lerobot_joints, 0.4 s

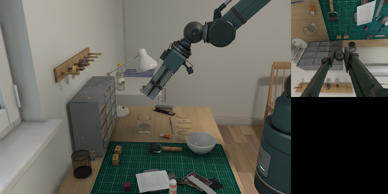R joints 5 -5 134 1 55 -1, 647 -48 1101, 57 -4 -82, 7 100 0, 37. Torso joints 192. Camera 598 988 1474, 7 -93 -36, -100 -7 -1
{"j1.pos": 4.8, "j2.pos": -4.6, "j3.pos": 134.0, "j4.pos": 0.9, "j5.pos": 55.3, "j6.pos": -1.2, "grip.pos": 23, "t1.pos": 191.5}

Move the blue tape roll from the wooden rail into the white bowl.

{"j1.pos": 7.7, "j2.pos": -8.5, "j3.pos": 138.4, "j4.pos": 0.0, "j5.pos": 59.1, "j6.pos": -0.4, "grip.pos": 17, "t1.pos": 191.5}
